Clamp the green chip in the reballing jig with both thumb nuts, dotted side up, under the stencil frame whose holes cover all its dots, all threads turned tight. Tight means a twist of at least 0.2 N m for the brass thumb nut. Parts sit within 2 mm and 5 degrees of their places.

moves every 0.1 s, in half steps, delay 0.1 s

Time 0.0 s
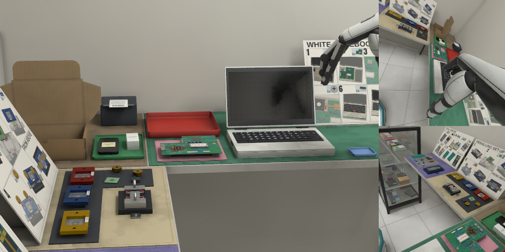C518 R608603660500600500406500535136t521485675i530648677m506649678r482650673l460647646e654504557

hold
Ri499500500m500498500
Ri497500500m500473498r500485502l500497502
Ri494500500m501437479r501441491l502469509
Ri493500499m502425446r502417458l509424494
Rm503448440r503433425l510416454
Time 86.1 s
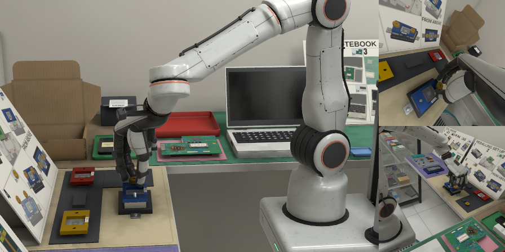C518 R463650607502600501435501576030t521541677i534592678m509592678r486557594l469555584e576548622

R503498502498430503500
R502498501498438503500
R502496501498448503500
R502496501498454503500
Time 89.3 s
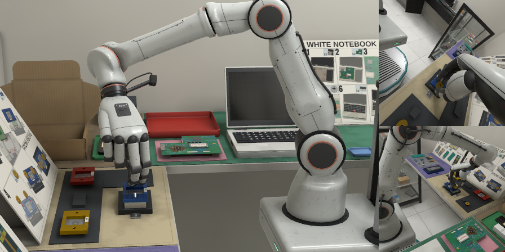C518 R463650607501600501527501404018t521546677i534585678m509585678r486558586l470557577e546554626

R503500500499602504500r499501496l500501497
R503500500499592504500
R503500500499584504500
R501500498501574506500r500502498l500501499
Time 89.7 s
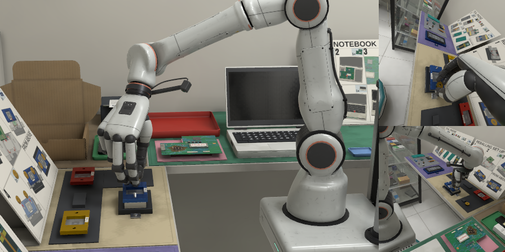C518 R464650607503600501455502411018t521546677i534585678m509585678r486559581l470558574e567548624

R501500498501568506500
R501500498499560504500
R501500498500552503500
R501500498502546501500
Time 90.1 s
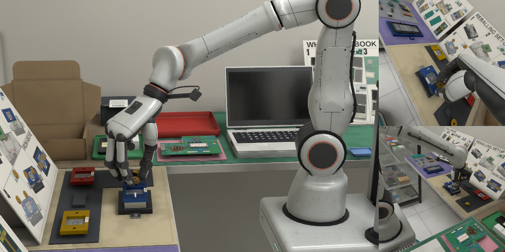C518 R464650607501600500416501445018t521546677i534585678m509586678r486560580l469559573e583548622

R500500500503542502500
R500500500500540503500t504514497m499495498r499501499
R500500500500538503500
R500502500502536501500
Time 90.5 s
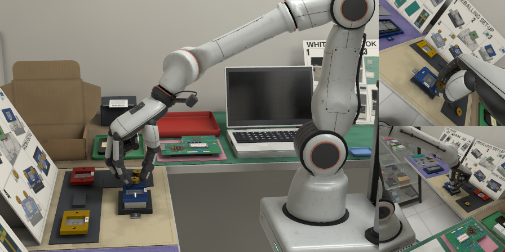C518 R464650607501600499403501475018t521546677i534585678m509586678r486561580l469559573e590548623

R500500500502536501500
R500500500502536501500
R500502500502536501500
R500502500503540500500
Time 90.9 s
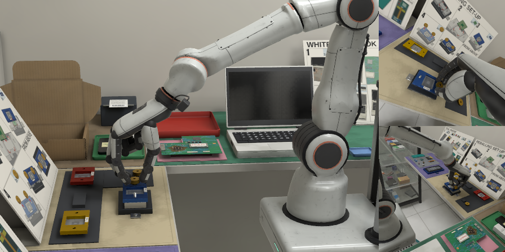C518 R464650607500600499400500502018t522547677i534585678m509586678r485561579l469559573e592549624

R500502500501546498500
R500502500501552498500
R499500502502564501500
R499502502503574500500
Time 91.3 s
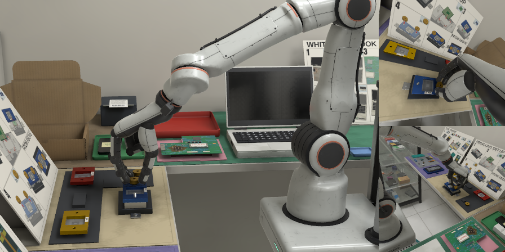C518 R464650606501600499407501536018t522547677i534585678m509586678r485561579l469559573e589548625

R499500502503584500500
R499500502501594498500
R499502502501600498500
R499502502502602497500
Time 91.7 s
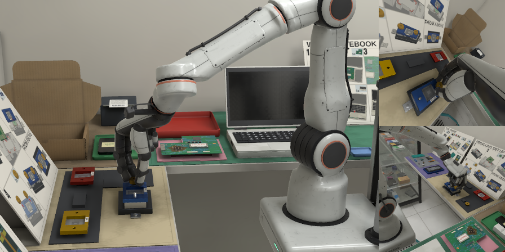C518 R464650606499600499445500584018t522546677i534585678m509585678r485561579l469559573e575548621

R499502502502604497500
R500502503501606496500
R500502503500606497500
R500502503500606497500
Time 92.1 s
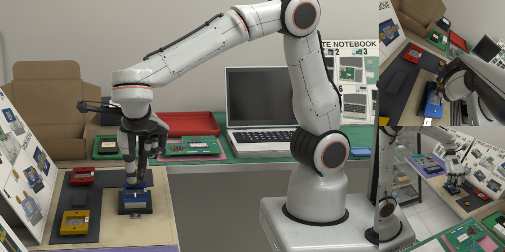C518 R463650606499600500520500598018t522546677i534585678m508585677r485561579l469559573e553552611

R500502503500604497500
R503502502497606498500
R503500502497604498500
R503500502497604498500t501512497
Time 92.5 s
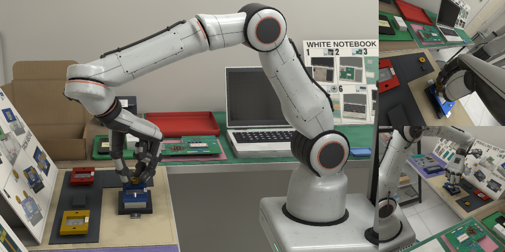C518 R463650607499600501584500554018t522546677i534585678m508585678r485561579l469559573e535560610

R503502502498604499500t501506498i500497499m500498499
R504500501497600500500t501500500i500501500m500499500
R503500500496574499500t502499500i500503500m500501500
R502498501496534499500t502498500i500503500m500502500
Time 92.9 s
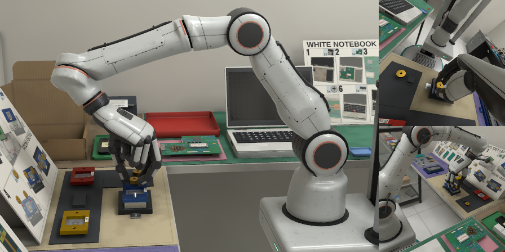C518 R463651607500600502598500480018t520546677i534584678m509586678r485561579l469559573e530563617

R503498500496508502500t501498500i500503500m500503500
Rt501497500i500504500m500504500
Rt500496499i500504500m500504500r500498506l501497504
Rt500498499r500498505l500498504
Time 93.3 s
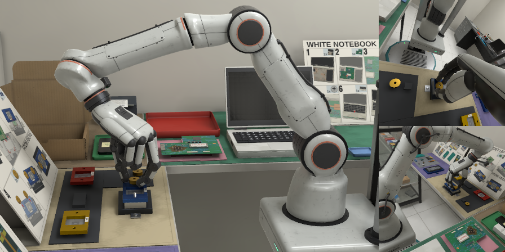C518 R463651607500600501594500465025t522542677i534589678m509589678r485561579l469559573e531562619

R502498501500486500500r500498509l501498508
R502496501500450500500t500501500
R502496501500416500500r500499507l500500504
R500498500500400500500r500499504l500500502
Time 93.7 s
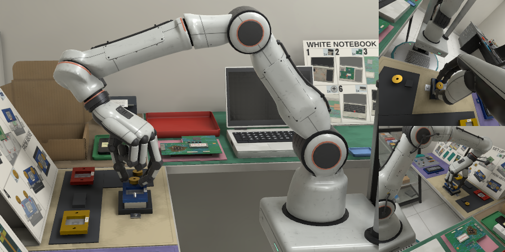C518 R463650607500600500598500481030t522541676i534591678m509592678r486558589l469556581e530562618

R500498500503396500500r500500503l501500502
R501498498503396500500
R503498500503396500500r500500501l501499502
R502498501503394500500
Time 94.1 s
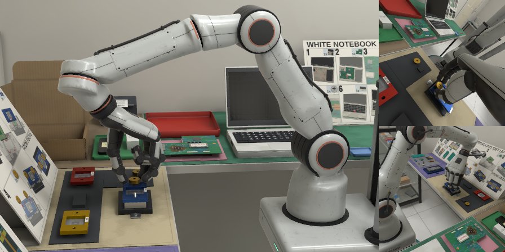C518 R463650607500600499584501554029t522541676i534591678m509592678r486558593l470556583e535560611

R502496501504394501500
R503496500502394501500
R503496500502396501500
R502498501500396503500
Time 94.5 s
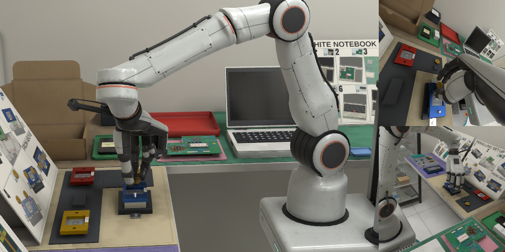C518 R463650607501600500519500598029t522541676i534591678m509592678r486557594l470555585e552553611

R502498501500396503500
R503496500500398503500
R503496500500402503500
R504496501498414503500
